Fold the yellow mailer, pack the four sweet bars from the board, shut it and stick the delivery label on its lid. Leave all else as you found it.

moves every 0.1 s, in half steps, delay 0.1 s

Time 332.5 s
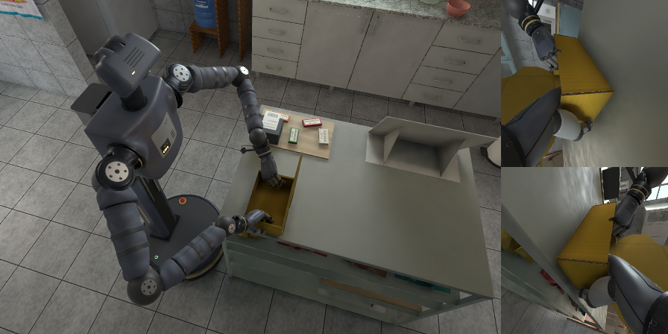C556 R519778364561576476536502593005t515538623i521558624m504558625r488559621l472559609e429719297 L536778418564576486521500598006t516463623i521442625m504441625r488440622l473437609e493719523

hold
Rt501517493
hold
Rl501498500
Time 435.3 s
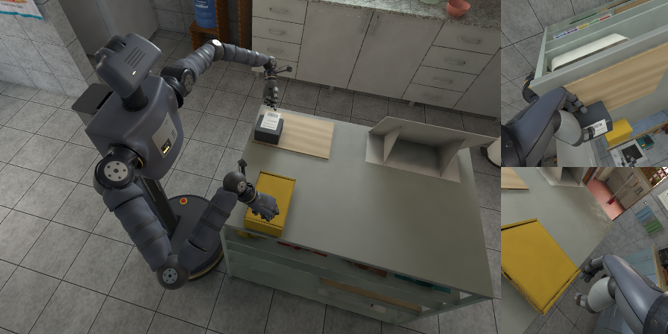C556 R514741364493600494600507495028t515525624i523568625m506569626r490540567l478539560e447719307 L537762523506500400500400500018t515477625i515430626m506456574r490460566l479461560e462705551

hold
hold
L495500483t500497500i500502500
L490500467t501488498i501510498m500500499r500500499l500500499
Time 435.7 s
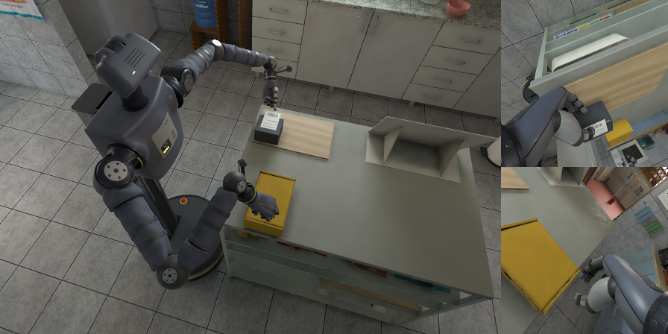C556 R514741364493600494600507495028t515525624i523568625m506569626r490540567l478539560e447719307 L536763522505500400500400500018t515476625i515430626m506456574r490460566l479461560e462704551

L489498464t500495500i500504500m499500500r500500499l500501500
L491498469t500492498i500507498m500500499l500500499
L492500473t501485495i502514495m500500497r500500497l500500498
L493502477t500503501i500499501m500500501r500500501l500500501
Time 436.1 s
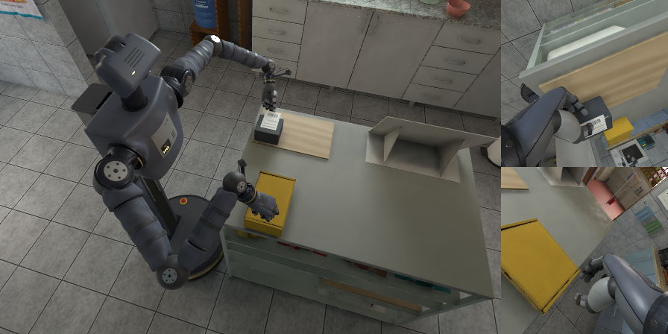C556 R513741364493600494600507495028t515525624i523568625m506569626r490540567l478539560e447719307 L535763515505500400500400500005t515467623i516438624m506456573r490460565l479461559e461700553

L491500478i499494502r500500501l500500501
L492500480i498491503m500500502
L496500487
L498500494500498500500t500501500
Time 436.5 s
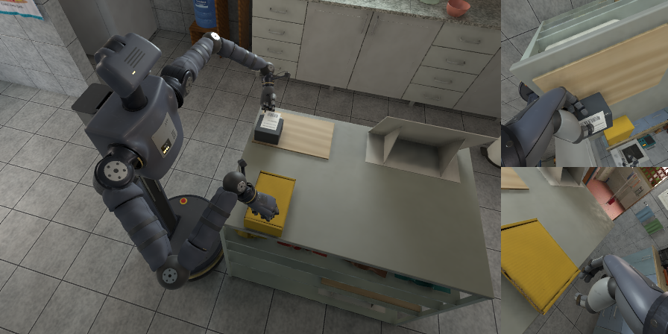C556 R513741364493600494600507495028t515525624i523568625m506569626r490540567l478539560e447719307 L533763511505500400500400500010t515471625i515436625m506456575r490460566l479461560e460697553

hold
hold
Lt500494500i501504500
Li501505500
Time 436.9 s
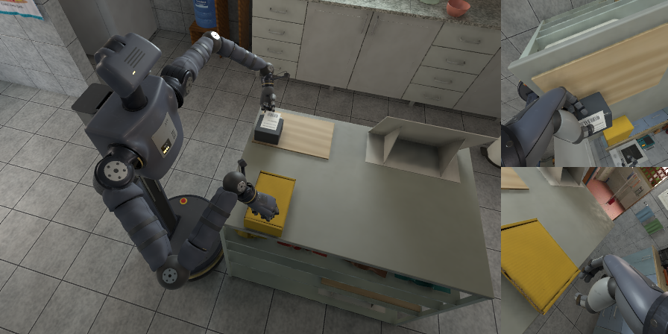C556 R513741364493600494600507495028t515525624i523568625m506569626r490540567l478539560e447719307 L533763510506500400500400500009t515470625i515436626m506456574r490460566l479461560e460696553

Lt500494500i501505500
Lt500495500i500505500
Lt500495500i500505500
Lt500495500i500505500
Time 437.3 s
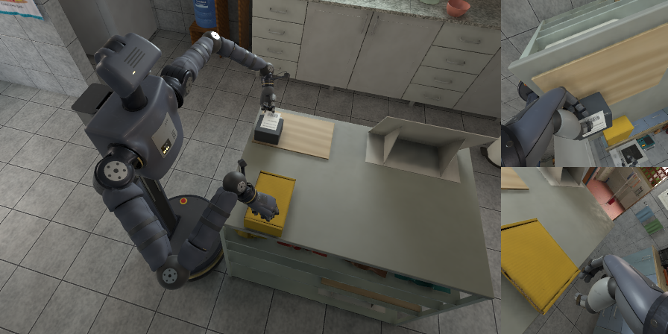C556 R513741364493600494600507495028t515525624i523568625m506569626r490540567l478539560e447719307 L533763510506500400500400500000t515464625i516442626m506456574r490460566l479461560e460696553

Lt500494500i501506500
Li501505500
Lt500491497i501509497m500500499l500500499
Lt502480491i504519491m500500497r500500497l500500498
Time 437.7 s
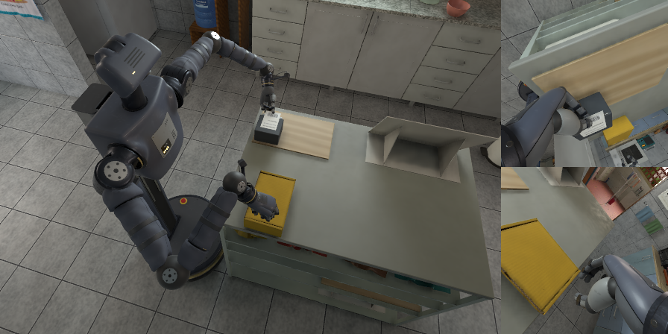C556 R513741364493600494600507495028t515525624i523568625m506569626r490540567l478539560e447719307 L533763511506500400500400500000t515460625i517446626m506456574r490460566l479461559e460696553

Lt504469484i506529483l501500497
Lt504469483i507531482m500500497r500500497
Lm500500497r500500497l501499497
L501498504t503470484m500500497r500500497
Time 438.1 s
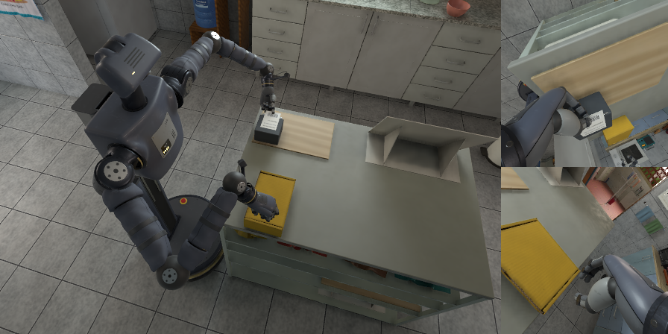C556 R513741364493600494600507495028t515525624i523568625m506569626r490540567l478539560e447719307 L533763510506500400500400500000t516457624i517448625m506456571r490460563l479461556e460696553

L501490504i506529483m500500497r500500497l500500498
L502480506m500500497r500500497l500500498
L502472508m500500497l500500498
L501468502
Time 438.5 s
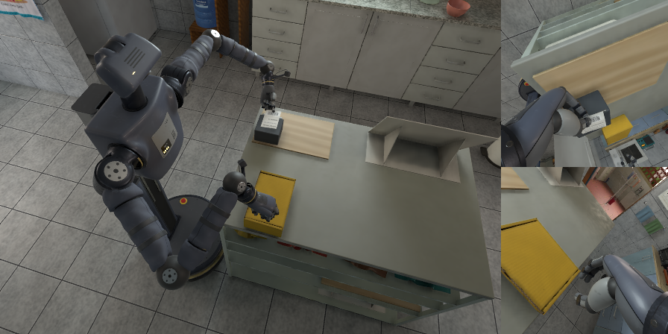C556 R513741364493600494600507495028t515525624i523568625m506569626r490540567l478539560e447719307 L533759511506500400500400500000t515457624i517448625m506456566r491460559l479460553e461692554

L505466494m500500497r499499498l500499498
L512468486502502499500
L526470467504502501500
L533470450505502503500m500499499r500498499l500499499
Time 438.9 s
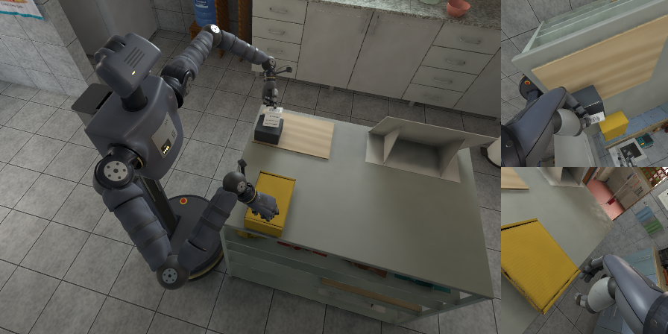C556 R513741364493600494600507495028t515525624i523568625m506569626r490540567l478539560e447719307 L536752508505502400500400498000t515457624i517448625m506456564r490459557l478459551e461689554

L535470437507500502500
L534470425507500502500
L527472415507502502500
L521476408509502502500
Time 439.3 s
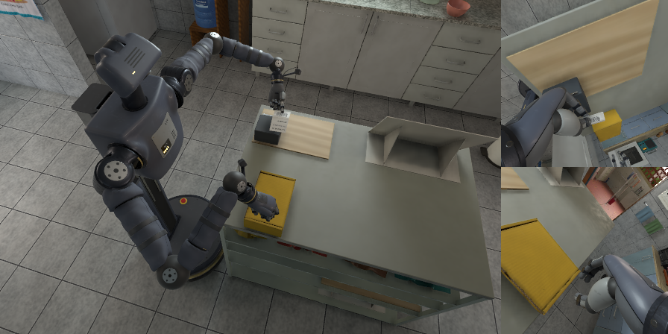C556 R513741364493600494600507495028t515525624i523568625m506569626r490540567l478539560e447719307 L543747494505506400502400494000t515457624i517448625m506455563r490458556l478458551e462697553

L516482399509500502500
L508488393509500502500
L498496390506500500500
L492502390506500500500
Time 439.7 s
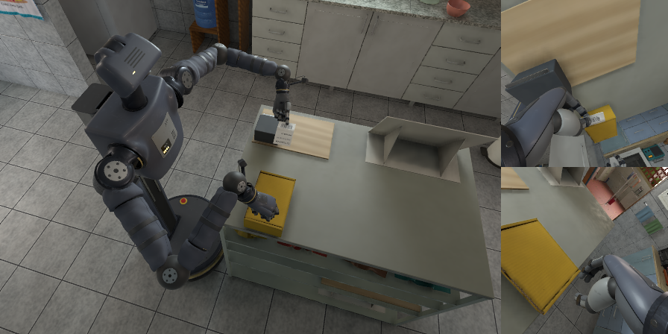C556 R514741364493600494600507495028t515525624i523568625m506569626r490540567l478539560e447719307 L545743469504513401503401487000t515457624i517448625m506455563r490458556l478458551e470709546

L486506391509500502500
L482508393509500502500
L476508392507500502500
L472508393507500502500
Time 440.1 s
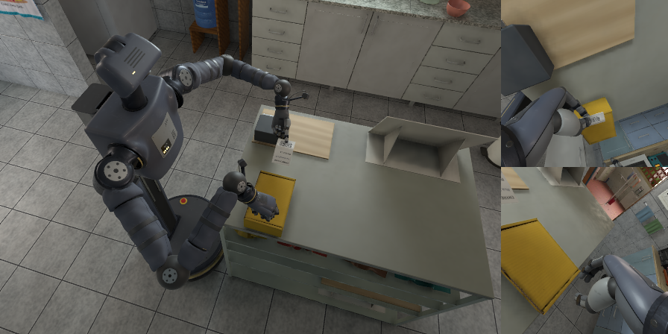C556 R513741364493600494600507495028t515525624i523568625m506569626r490540567l478539560e447719307 L541745445503519402504402481000t515457624i517448625m506455563r490458556l478458551e478718537

L470506394509502502500
L468502395509502502500
L467498397511500503500
L469496405511500503500t505470485r500499500
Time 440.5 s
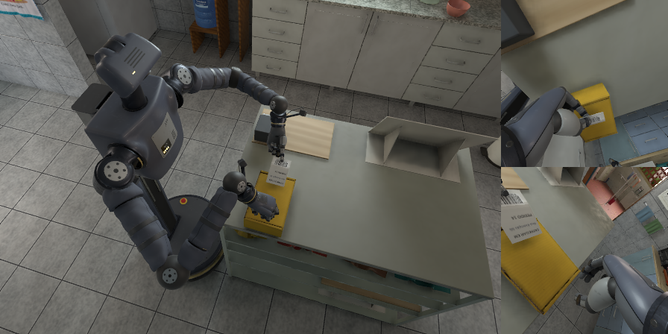C556 R513741364493600494600507495028t515525624i523568625m506569626r490540567l478539560e447719307 L534746421502526404505404474000t515457624i517448625m506455563r490458556l478458551e488725524

L475494422509502502500
R501502504 L480498441507502502500
R499514519 L486512460511502503500
R496528537 L492526473515502502500
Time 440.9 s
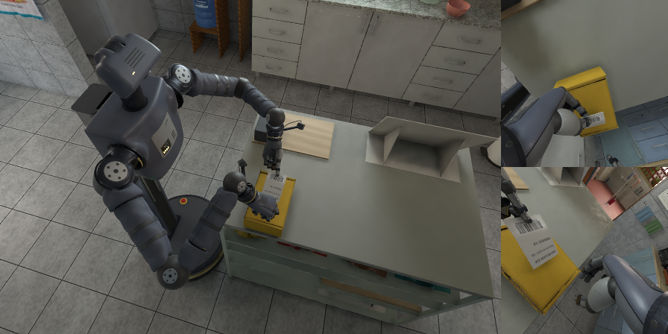C556 R514742366493600494600507495028t515525624i523568625m506569626r490540567l478539560e447719308 L530747407500533406506406467000t515457624i517448625m506455563r490457556l478458551e495728512

R497534545 L496530480515502502500
R499534546 L496532487513502502500
R499534544 L497526490511502501500
R497532540 L496520495508502500500
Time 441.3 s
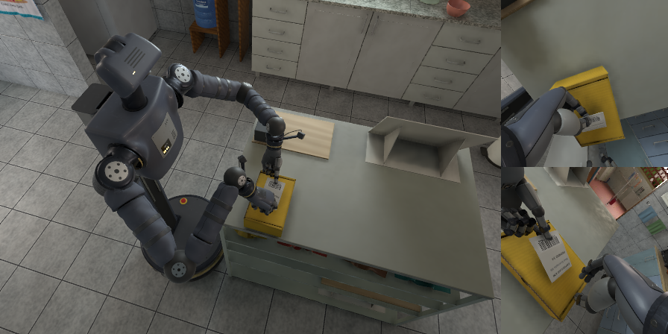C556 R513750376493600494600507495028t515525624i523568625m506569626r490540567l478539560e451724314 L529754404498543410507410457000t515457624i517448625m506455563r490457556l478458551e498729506

R497518526 L498512499
hold
L500500500
hold
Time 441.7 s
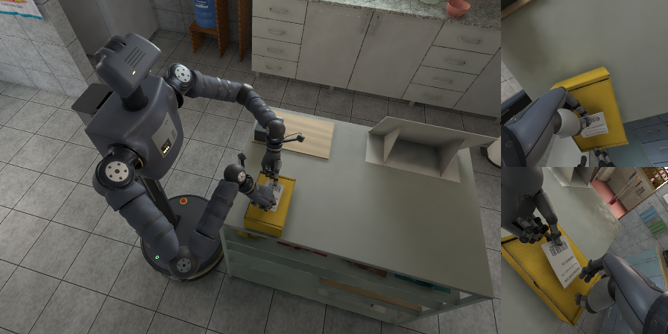C556 R513752379493600494600507495028t515525624i523568625m506569626r490540567l478539560e452726316 L529755404498544410506411456000t515457624i517448625m506455563r490457556l478458551e498729505

hold
hold
R507512508 Lt503484494i503516493
R513524515 Lt500501500i500501500
